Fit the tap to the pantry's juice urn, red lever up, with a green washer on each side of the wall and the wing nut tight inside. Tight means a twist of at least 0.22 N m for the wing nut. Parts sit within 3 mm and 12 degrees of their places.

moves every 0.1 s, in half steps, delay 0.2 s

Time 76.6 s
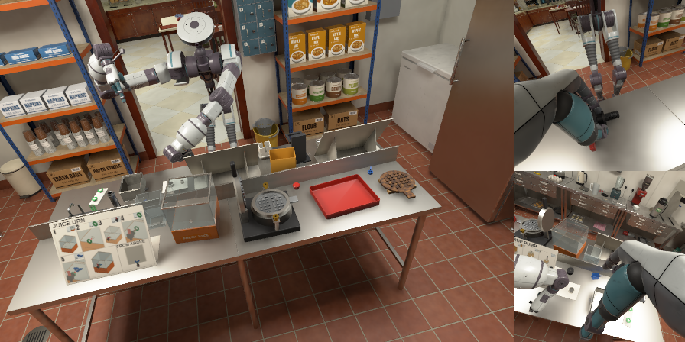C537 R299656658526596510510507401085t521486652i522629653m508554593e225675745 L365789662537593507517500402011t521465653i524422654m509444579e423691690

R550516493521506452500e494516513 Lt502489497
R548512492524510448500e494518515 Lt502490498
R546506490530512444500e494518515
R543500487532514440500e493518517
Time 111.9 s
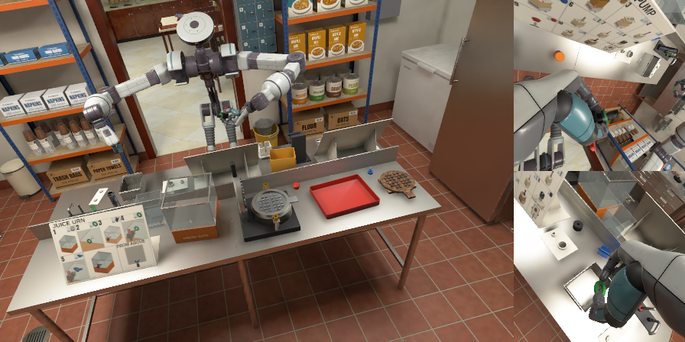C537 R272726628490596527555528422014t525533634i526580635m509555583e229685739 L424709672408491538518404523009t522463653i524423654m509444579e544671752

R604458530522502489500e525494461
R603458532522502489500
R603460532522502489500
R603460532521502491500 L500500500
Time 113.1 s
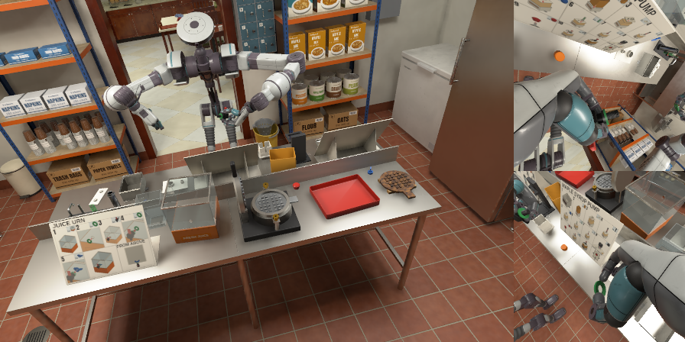C537 R335700650507577564559548435014t525533634i526580635m509555583e246682716 L424709672408491538518404523009t522463653i524423654m509444579e544671752

R598458537522502489500e543498462
R599458539522502489500
R597460538521502491500
R577468529514502493500
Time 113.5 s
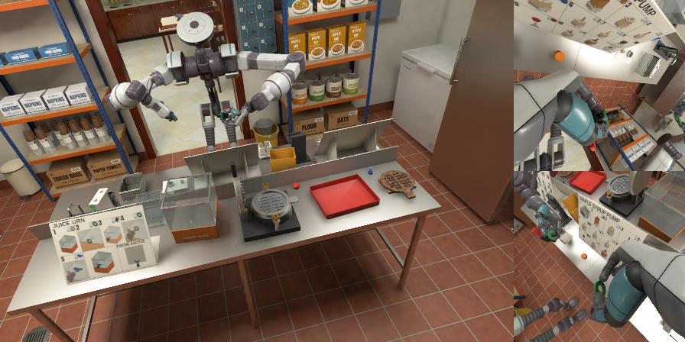C537 R355691657512567573561553441014t525533634i526580635m509555583e254682708 L424709672408491538518404523009t522463653i524423654m509444579e544671752

R540482515507502496500
hold
hold
R496500499
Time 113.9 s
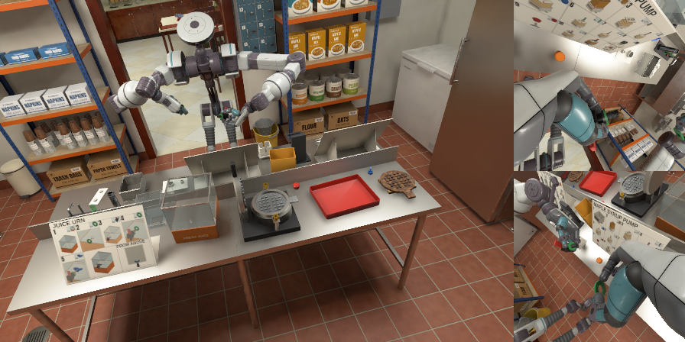C537 R368686663515560579562556445014t525533634i526580635m509555583e262682702 L424709672408491538518404523009t522463653i524423654m509444579e544671752

hold
hold
R502500499
R502500499
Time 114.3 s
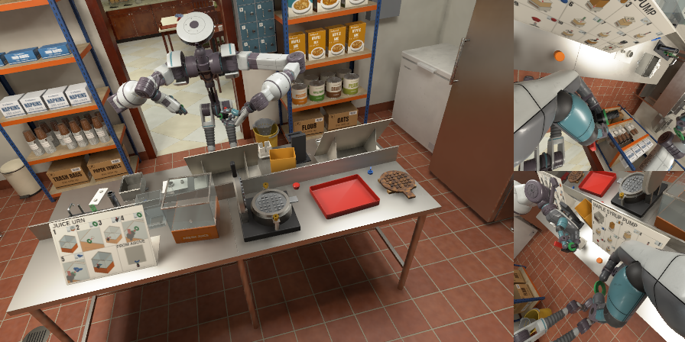C537 R368686663516560579562556445014t525533634i526580635m509555583e262682702 L423709672408492538518404523009t522463653i524423654m509444579e544671752

hold
hold
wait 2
B501501502
B503504506
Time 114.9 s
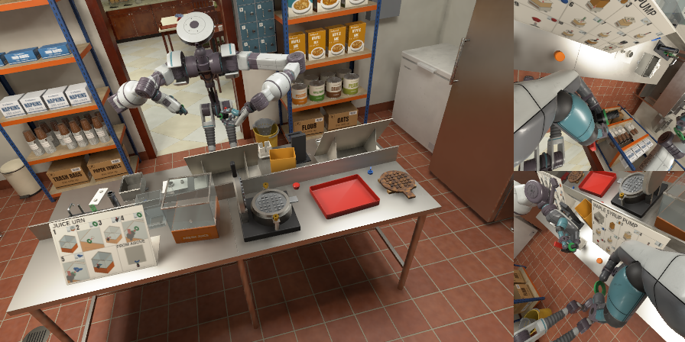C537 R368686662516560579562556445014t525533634i526580635m509555583e262682702 L424709672408491538518404523009t522463653i524423654m509444579e544671752

B506508513
B509513521
B513517529
B516522536
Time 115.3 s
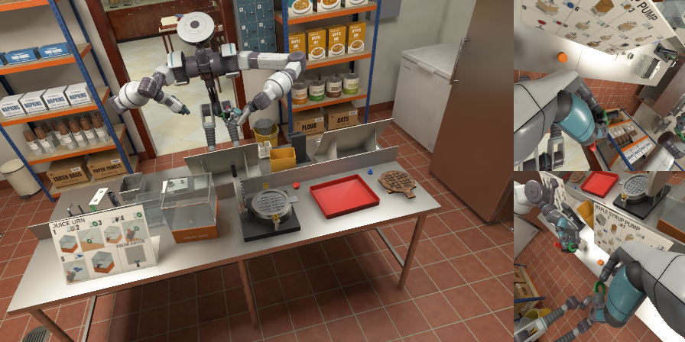C537 R373686661514560579564555446014t525533634i526580635m509555583e265682699 L428709672407492536518404523009t522463653i524423654m509444579e546671754

B518526542
B520529548
B522532553
B524535558
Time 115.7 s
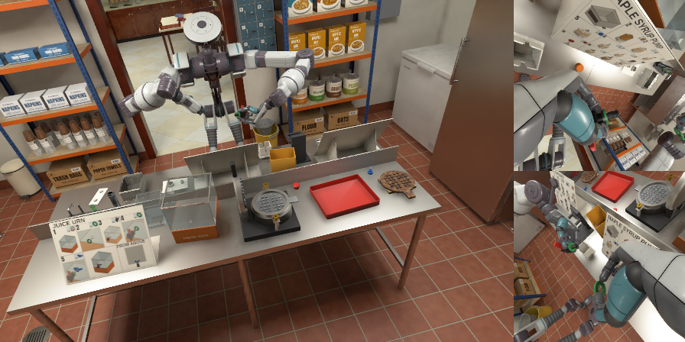C537 R400686655506560580569556453014t525533634i526580635m509555583e286682683 L454709671404492526515404525009t522463653i524423654m509444579e561671765

B526538562
B527540565
B528541567
R501500502 B528542569
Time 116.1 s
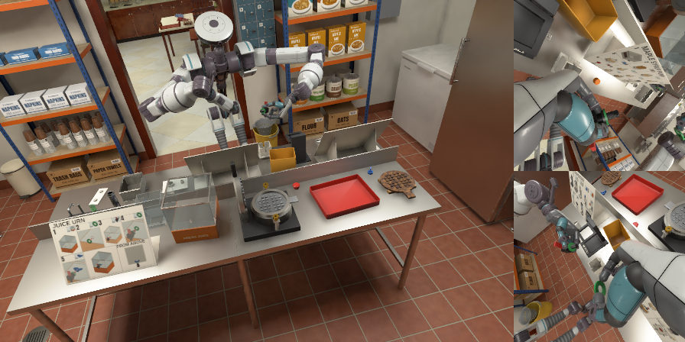C537 R442686652492560580576556466014t525533634i526580635m509555583e324682661 L492709677401492510511404527009t522463653i524423654m509444579e582671786

Lt502479493i504524491 B529543570
B529543570
B528542568
B527541567
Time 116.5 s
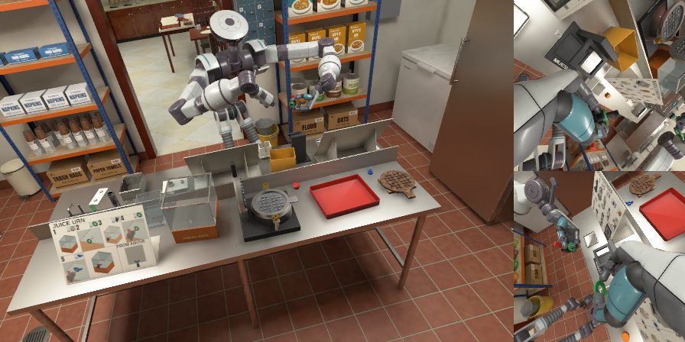C537 R492686657477560577581556481014t525533634i526580635m509555583e373682643 L536709691401492490505404529009t522463652i524423654m509444579e602671815

B527539564
B526537561
B524534556
B521532551
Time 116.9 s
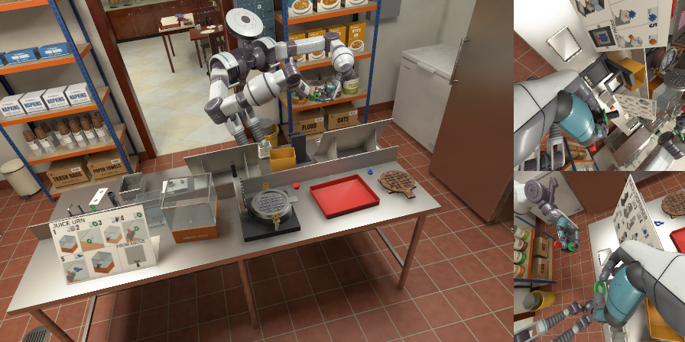C537 R538686671463560571583556496014t525533634i526580635m509555583e424682635 L575709713404491472500404529009t522463652i524423654m509444579e617671847

B519528546
B517524540
B515520534
B512516526
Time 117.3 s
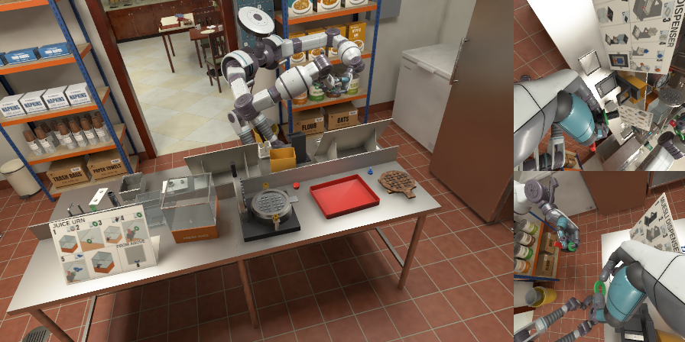C537 R571686687453560565582556508014t525533634i526580635m509555583e465682636 L601709734409491459496404529009t522463652i524423654m509444579e624671874

B508511519
B505506511
hold
B502502501
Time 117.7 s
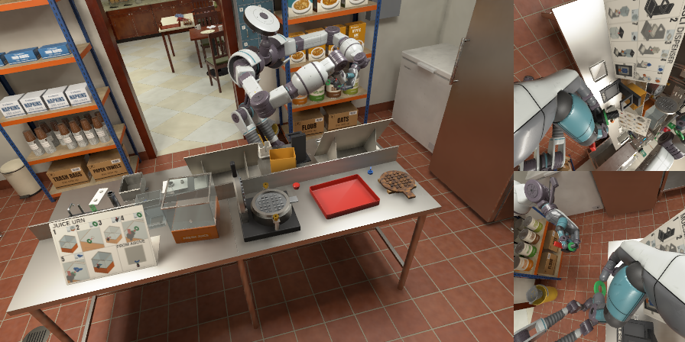C537 R586686697449560562582556514014t525533634i526580635m509555583e486682639 L613710746412491452494404529009t522463652i524423654m509444579e626671889

B504505500
B508508500
B511512500
B514515500
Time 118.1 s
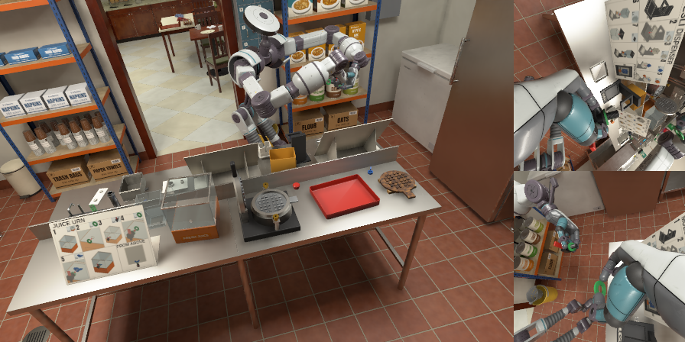C537 R586686697449560562582555514014t525533634i526580635m509555583e489682639 L614709746413492452493404528009t522463652i524423654m509444579e627671890

B516518500
B519520500
B522522500
B524525500
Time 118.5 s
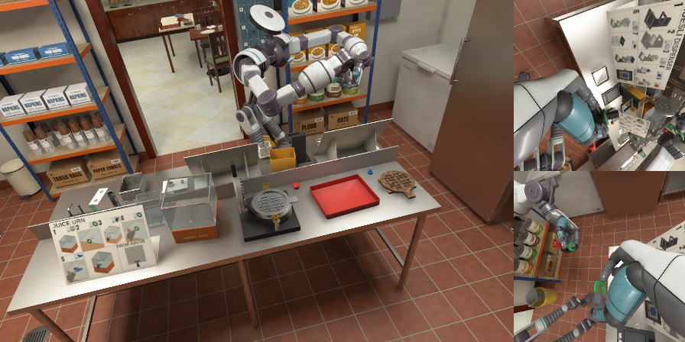C537 R596686699449560562582556514014t525533634i526580635m509555583e497682641 L623709748413491452494404528009t522463652i524423654m509444579e634671892

B527528500
B529530500
B531532500
B532534500
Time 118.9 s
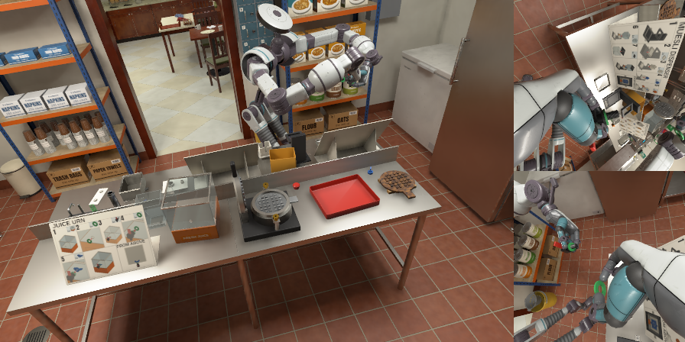C537 R610686702449560562582556514014t525533634i526580635m509555583e510682644 L637709751413492452494404528009t522463652i524423654m509444579e648671895

B534536500
B536538499
B537539499
B538540500
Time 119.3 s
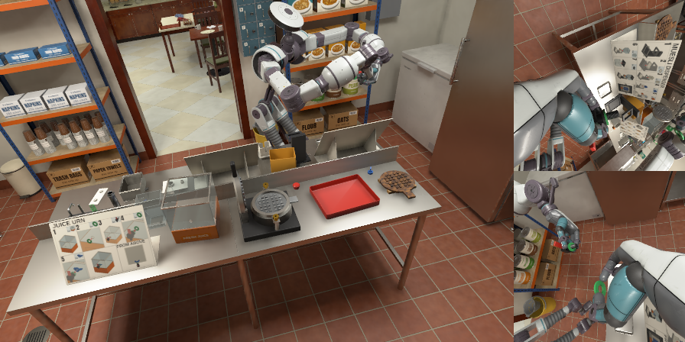C537 R629686706449560562582556514014t525533634i526580635m509555583e529682647 L656709755413492452494404528009t522463652i524423654m509444579e666671899

B539541500
B540542500
B541543500
B541543500
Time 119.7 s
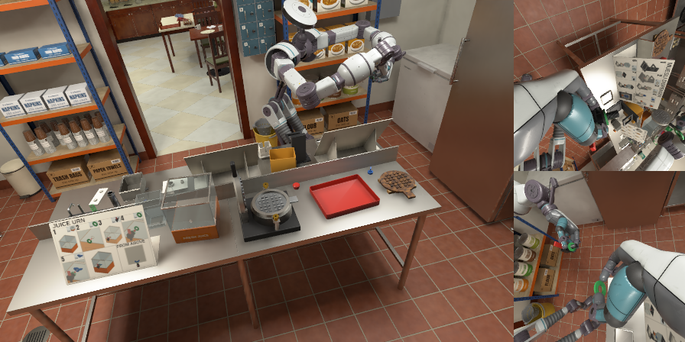C537 R651686711449560562582556514014t525533634i526580635m509555583e550682652 L678709760412492452494404528009t522463652i524423654m509444579e688671903

B541543500
B540542500
B540542500
B539541499
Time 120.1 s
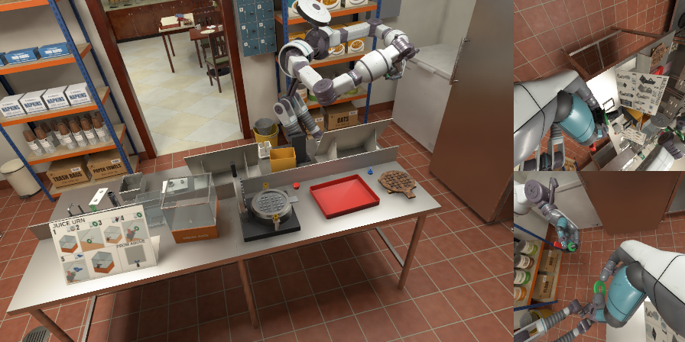C537 R675686716449560562582556514014t525533634i526580635m509555583e574682657 L702709765413491452494404528009t522463652i524423654m509444579e712671908

B538540499
B537539500
B536538500
B535536500
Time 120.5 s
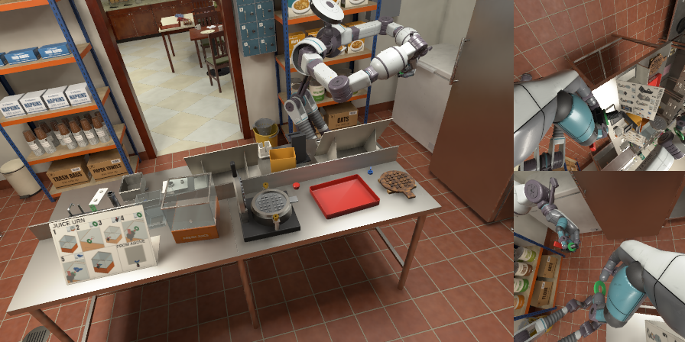C537 R697686720449560562582556514014t525533634i526580635m509555583e596682662 L724709769412491453494404529009t522463652i524423654m509444579e735671913

B533534500
B531532500
B529530500
B527528500
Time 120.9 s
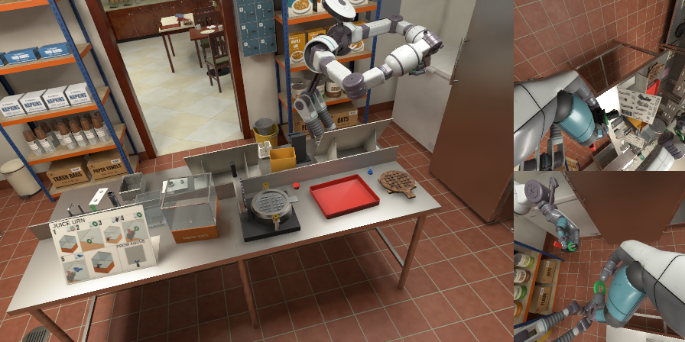C537 R717686725449560562582556514014t525533634i526580635m509555583e616682666 L744709774412491452494404529009t522463652i524423654m509444579e755671917

B524526500
B521523500
B519520500
B517517500
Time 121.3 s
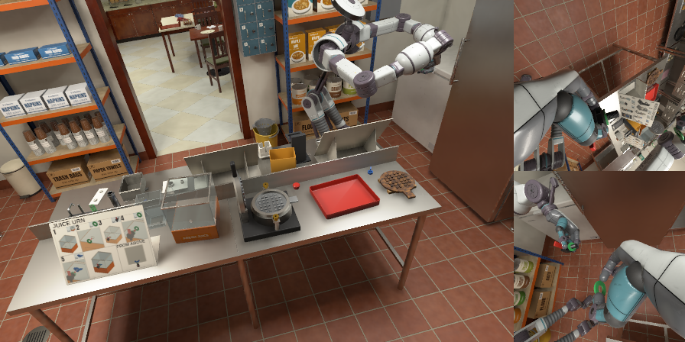C537 R732686728449560562582556514014t525533634i526580635m509555583e632682670 L759709777412491453494404529009t522463652i524423654m509444579e770671920

B514514499
B511511500
B508509500
B505506500
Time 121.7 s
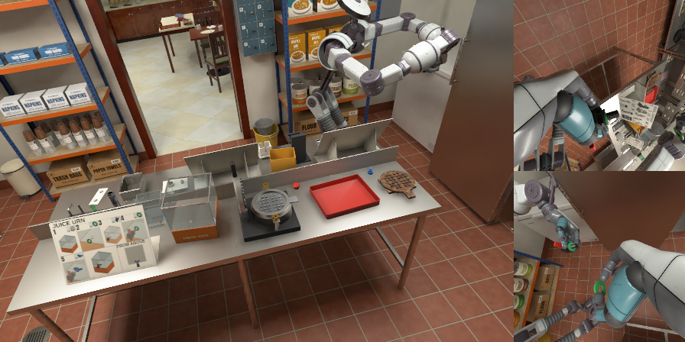C537 R741686729449560562582556514014t525533634i526580635m509555583e642682672 L768709778412491453494404529009t522463652i524423654m509444579e780671922

hold
B501501499
B501501497
B503502494
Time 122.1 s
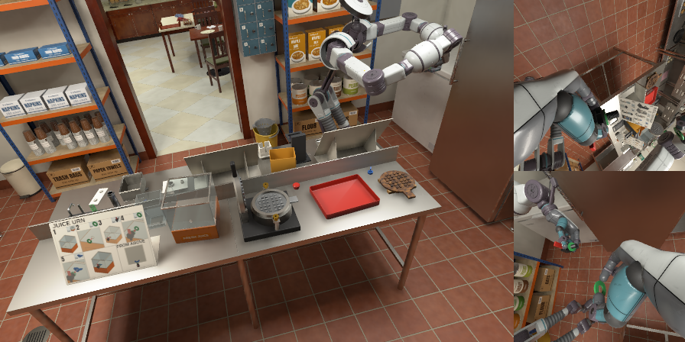C537 R743686730449560562582556514014t525533634i526580635m509555583e645682673 L771709779412491453494404529009t522463652i524423654m509444579e784671923

B504504492
B505506490
B506507488
B507507486
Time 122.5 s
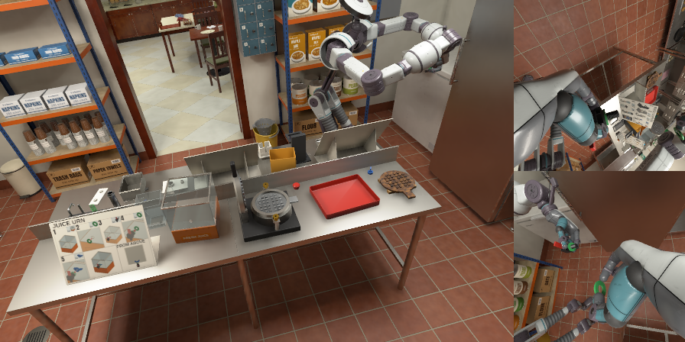C537 R742686728450560563582556512014t525533634i526580635m509555583e644682672 L771709777412492454494404529009t522463652i524423654m509444579e786671921

B507507486
B507507485
B508508485
B508508484
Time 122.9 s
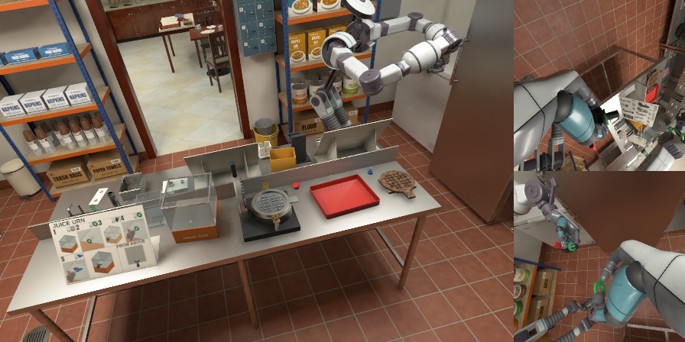C537 R742686725453560565583556509014t525533634i526580635m509555583e642682673 L772709773410491458495404529009t522463652i524423654m509444579e793671916

B507508485
B507507486
B506506487
B506505489
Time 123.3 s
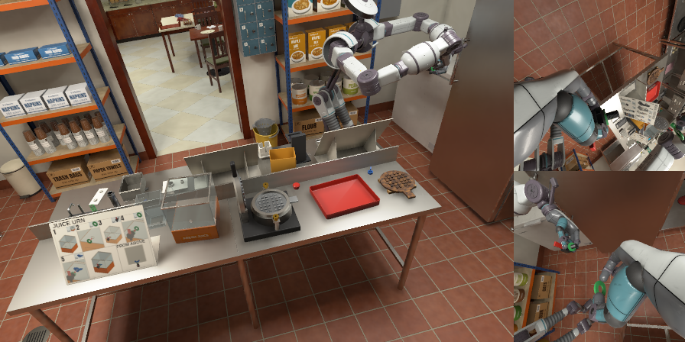C537 R742686721455560567583556506014t525533634i526580635m509555583e639682673 L774709767408491462497404529009t522463652i524423654m509444579e800671910

B505505490
B504504493
B502503495
hold
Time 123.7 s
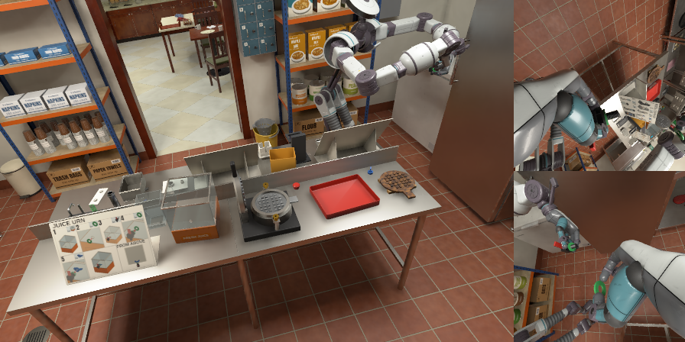C537 R741686718458560568583556503014t525533634i526580635m509555583e636682674 L774709763407492464498404529009t522463652i524423654m509444579e806671905

hold
hold
hold
hold
